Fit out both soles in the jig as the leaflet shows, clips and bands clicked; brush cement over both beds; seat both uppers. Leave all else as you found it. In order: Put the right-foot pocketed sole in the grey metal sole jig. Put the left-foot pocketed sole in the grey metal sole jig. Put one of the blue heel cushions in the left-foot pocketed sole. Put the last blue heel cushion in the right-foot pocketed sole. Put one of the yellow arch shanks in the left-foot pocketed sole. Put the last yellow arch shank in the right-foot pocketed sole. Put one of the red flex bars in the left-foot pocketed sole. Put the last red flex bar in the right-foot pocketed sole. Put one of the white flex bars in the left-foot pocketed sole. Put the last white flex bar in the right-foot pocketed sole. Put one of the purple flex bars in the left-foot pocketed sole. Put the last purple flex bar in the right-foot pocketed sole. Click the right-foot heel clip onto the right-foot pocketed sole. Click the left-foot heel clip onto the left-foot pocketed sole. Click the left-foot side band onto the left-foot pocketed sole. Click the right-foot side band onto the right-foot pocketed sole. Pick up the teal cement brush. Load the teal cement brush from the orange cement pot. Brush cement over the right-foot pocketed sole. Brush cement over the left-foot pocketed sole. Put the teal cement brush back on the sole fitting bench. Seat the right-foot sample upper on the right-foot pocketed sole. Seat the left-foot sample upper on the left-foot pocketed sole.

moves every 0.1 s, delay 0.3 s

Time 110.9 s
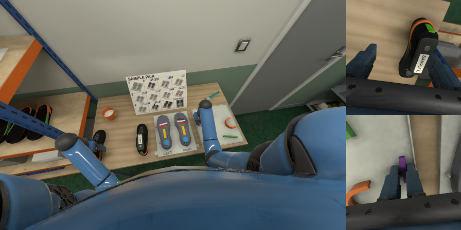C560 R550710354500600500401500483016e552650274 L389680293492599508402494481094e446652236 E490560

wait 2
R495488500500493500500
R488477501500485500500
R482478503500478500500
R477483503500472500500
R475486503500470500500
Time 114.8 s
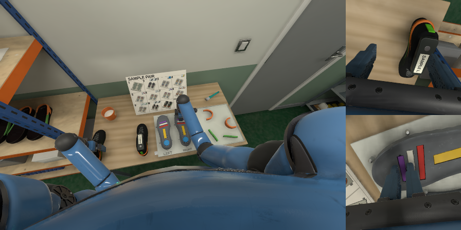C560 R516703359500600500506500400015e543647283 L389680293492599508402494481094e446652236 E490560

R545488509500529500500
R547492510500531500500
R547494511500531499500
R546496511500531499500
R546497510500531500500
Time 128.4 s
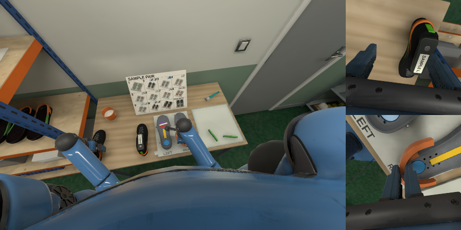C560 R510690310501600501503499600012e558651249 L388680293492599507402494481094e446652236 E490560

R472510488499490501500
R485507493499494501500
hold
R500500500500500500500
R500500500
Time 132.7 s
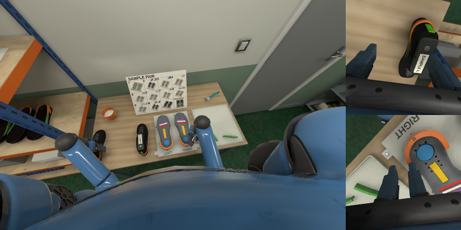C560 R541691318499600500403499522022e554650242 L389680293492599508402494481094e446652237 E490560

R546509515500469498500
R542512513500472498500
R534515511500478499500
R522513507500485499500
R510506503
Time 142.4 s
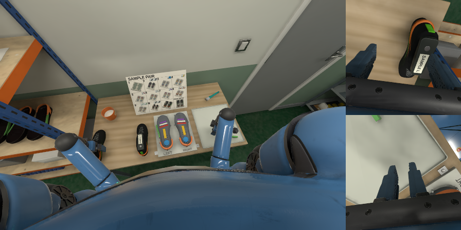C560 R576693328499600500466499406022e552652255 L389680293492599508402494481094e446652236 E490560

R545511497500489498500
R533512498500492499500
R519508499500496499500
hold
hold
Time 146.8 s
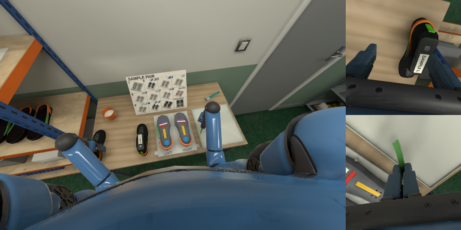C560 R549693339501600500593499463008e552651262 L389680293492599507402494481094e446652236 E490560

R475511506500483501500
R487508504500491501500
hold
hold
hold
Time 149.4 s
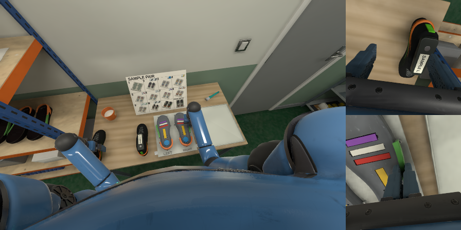C560 R530702344500600499600500503013e550651267 L389680292492599507402494481094e446652236 E490560

R498492501501500500500 L500494501501500501500
R496477500503500501500 L499482502505500505500
R492465500506500502500 L498475502507500507500
R488457499509500503500 L499475501506500507500
R485453499510500504500 L499482500505500505500
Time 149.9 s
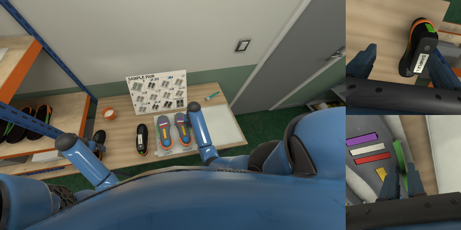C560 R530699344500600500600500503018e550651267 L388677293490599509402492481094e447652236 E490560

R484452500511500504500
R485457501510500504500
R488466501508500503500
R492477501505500502500
R497490500
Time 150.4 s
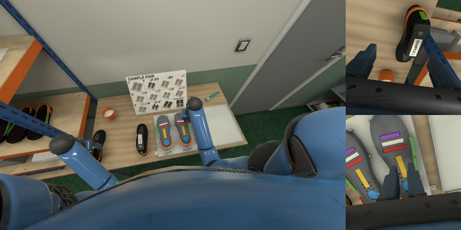C560 R522675344493598518600506504018e549651265 L388668293482597518403485480094e448652235 E490560

hold
hold
R500500500 L500499500
B502497500
B508487500
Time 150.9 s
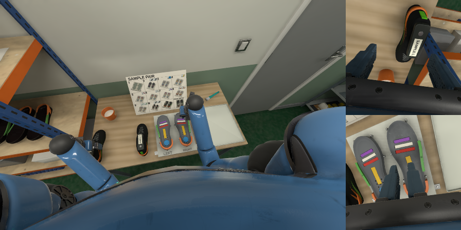C560 R520667344491597524600508504018e549651265 L388669293482597518403485480094e448652234 E490560

B516473501
B522462501
B525456500
B526455500
B523460500
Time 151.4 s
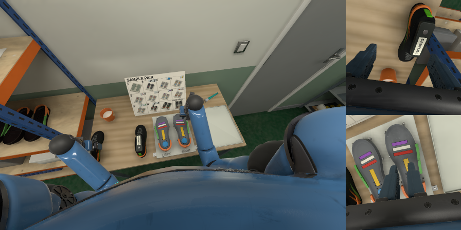C560 R521666345492597525600507504018e554651269 L389669294482597518403486480094e453652239 E490560

B517471500
B509484501
hold
hold
hold
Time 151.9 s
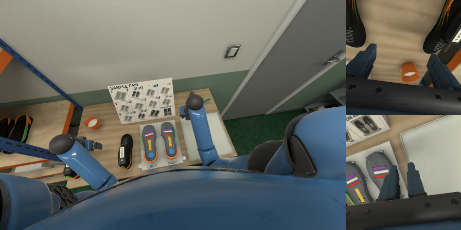C561 R519667343490597523600509504018e547651264 L387668293481597517403484480094e446651233 E490560

hold
hold
B500500500
R500503500e500503500 L500503500e500503500
R498508498e500509500 L498510498e500509500
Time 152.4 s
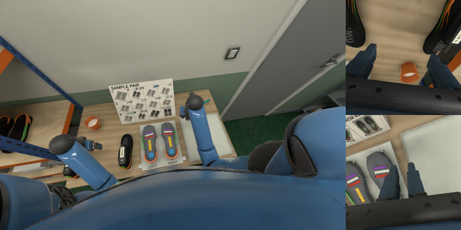C560 R520666344491597524600508504018e549651266 L388669294482597518403485480094e449652235 E490560

R498515498e500516500 L498516498e500516500
R500521500e500520499 L500520500e500520500
R501525501e501521498 L501525501e502521498
R501525501e501521498 L501524501e502520498
R501522500e500520499 L501521500e500520500
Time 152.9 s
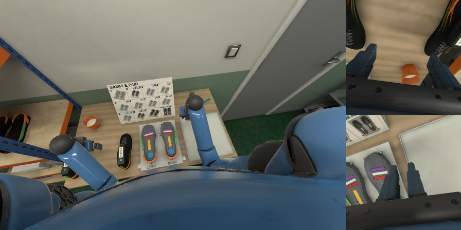C560 R520667344491597524600508504018e549652266 L388669294482597518403485480094e449653235 E490560

R500519499e500520500 L500519500e500520500
R499518499e500520500 L499520499e500520500
R499519500e500520500 L499520499e500520500
R500520500e500520500 L500519500e500520500
R501519500e500520500 L501518501e499520500
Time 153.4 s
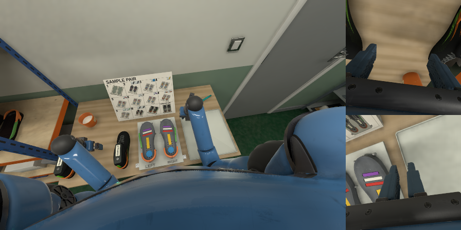C560 R520668344491597524600508504018e549652264 L388670293482597518403485480094e449653234 E490560

R501519500e500520500 L501519500e500520500
R500519500e500520501 L500520500e500520500
R500519500e500520501 L499519500e500520500
R500519500e500520500 L500519500e499520501
R500516500e499520502 L500516500e499520501
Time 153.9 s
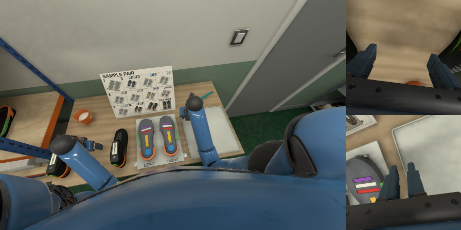C560 R520668344491597524600508504018e549652264 L388670293482597518403485480094e449653234 E490560

R500511500e499517503 L500511500e497518503
hold
hold
hold
hold
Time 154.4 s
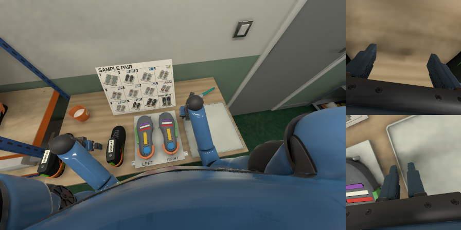C560 R520666344491597524600508504018e549651265 L388668293482597518403485480094e448652235 E490560

hold
R503490505504506502518
R506480510507514503500
R511482513506521503500
R514489516503527503500
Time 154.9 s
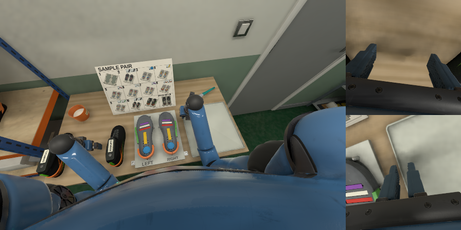C560 R520666344491596525600509503018e549651265 L388668293482597518403485480094e448652235 E490560

R515493518502529504500
R515495518502529504500
R516496517501530504500
R515496516501530505500
R515496516502529506500
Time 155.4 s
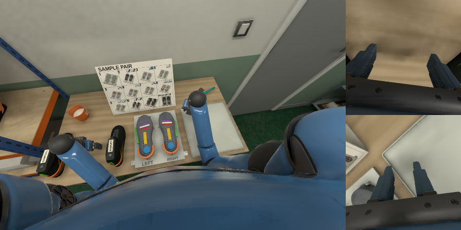C560 R527659353499594535590516460036e547650271 L388668293482597518403485480094e448652235 E490560

R515497517502528506500
R515498517502528507500
R514498516502529508500
R514498516502529508500
R514498516502528508500
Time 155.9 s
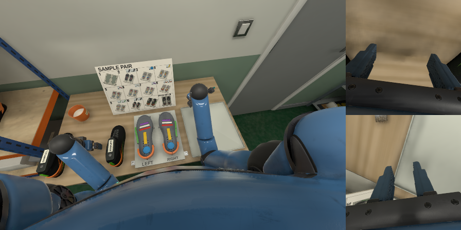C560 R535657362509593535552526419036e546648279 L388668294482597518403485480094e448652235 E490560

R514498515502528509500
R514498515502528509500
R513499516501528509500
R513500516501528510500
R513499515501527510500
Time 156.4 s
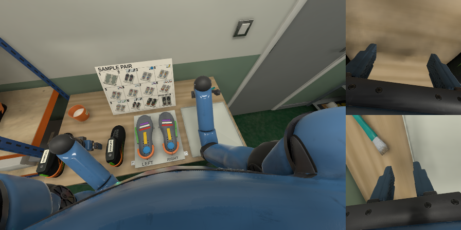C560 R543656371512594533497533406036e547646288 L388668293482597518403485480094e448652235 E490560

R513499515501527510500
R512500515501528510500
R512500514500528509500
R512500514499528509500
R512500515499528510500
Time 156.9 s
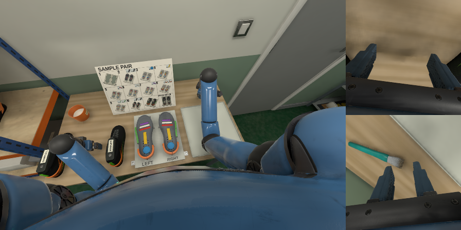C560 R550656380510595528444529422036e550642297 L388668293482597518403485480094e448652235 E490560

R513500515499528509500
R512501514498528508500
R512501514497528508500
R512501514497528508500
R513501514496529507500
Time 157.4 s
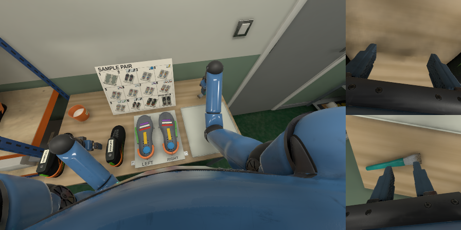C560 R557656388507598521408514464036e553636306 L388668293482597518403485480094e448652235 E490560

R512502513495529506500
R512502513493528505500
R512502513492528504500
R512502513492528503500
R512503513493527502500
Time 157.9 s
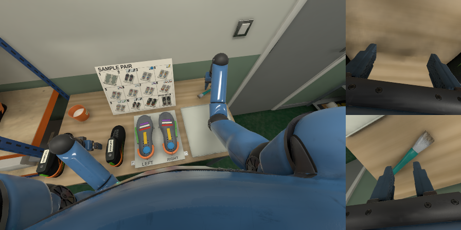C560 R564657396502600510402500517036e557628317 L388668293482597518403485480094e448652235 E490560

R513504514497528501500
R513505515501528500500
R511507513502524499500
R508508511502519499500
R504506506501511499500
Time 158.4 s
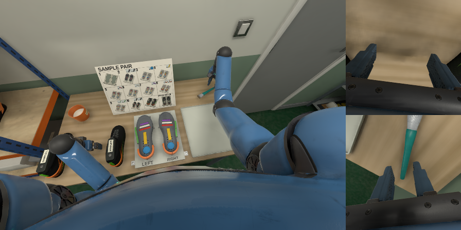C560 R571660403499600498425501566036e562616327 L388669293482597518403485480094e448652234 E490560

hold
R500500500
hold
hold
hold
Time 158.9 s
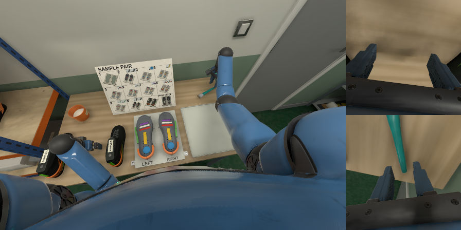C560 R573662407500600500442500582036e562614329 L388669293482597518403485480094e448652235 E490560

hold
hold
R500499499
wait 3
R502509501
R503517501
R503520500500501501500
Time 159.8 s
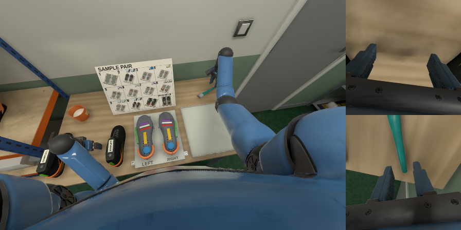C560 R574662407500600500442500581036e562614329 L388668293482597518403485480094e448652235 E490560

R502519500
R501517500501500500500
R500514500
R500508500
R500502500
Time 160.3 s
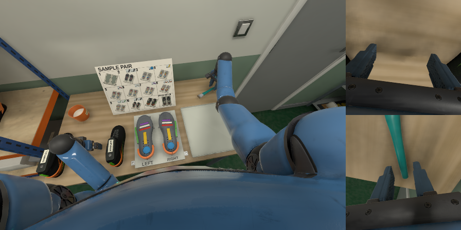C560 R575672407499600500443500582036e563615328 L388668293482597518403485480094e448652235 E490560

hold
R500500500500500500464
hold
hold
hold
hold
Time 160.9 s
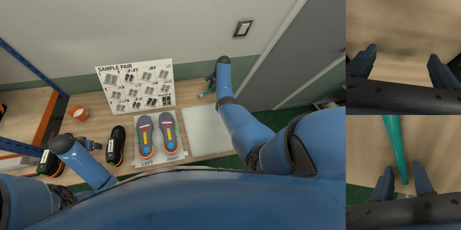C560 R575675407500600500442500582036e563615328 L388668293482597518403485480094e448652235 E490560

hold
hold
hold
R508490501 L502491508502500502500
R517480503 L505482519504500503500
R523480504 L509480530505500503500
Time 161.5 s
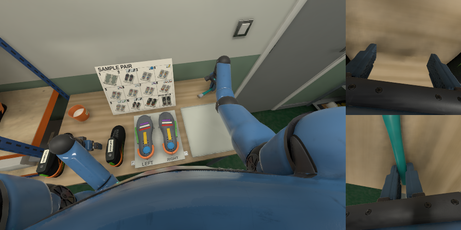C560 R575675407500600500442500582015e563615328 L388668293482597518403485480094e448652235 E490560

R522487503 L511482539506501502500
R514493502 L513483542505501502500
L513484543505501502500
R500499500 L512484542505501502500
R500499500 L511484540504500501500
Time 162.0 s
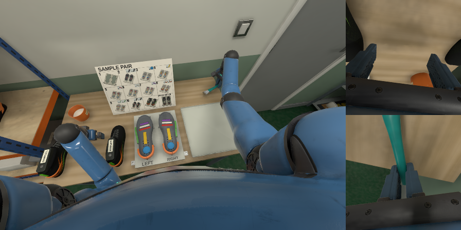C560 R584667409499600500442499582015e568610331 L392659311477594526404482479094e442651242 E490560

L510487534503500501500
L508490526503501501500
L505494513
L502498503
hold
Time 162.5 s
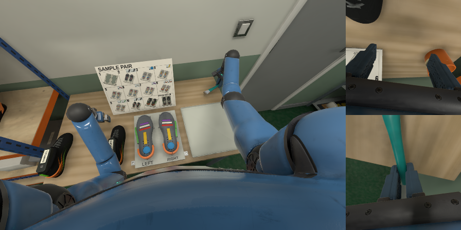C560 R585667409500600500442500582015e568610330 L398651331474591532404480479094e438649255 E490560

hold
hold
hold
B499502500
B497508500
B493517500
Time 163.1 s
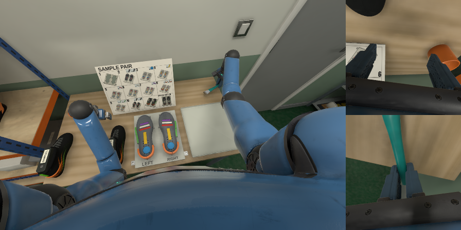C560 R585667409500600500442500582015e568610331 L399651332474591533404480479094e438649256 E490560

B489526500
L496500498 B486534500
B483540500
B481544500
B480547500
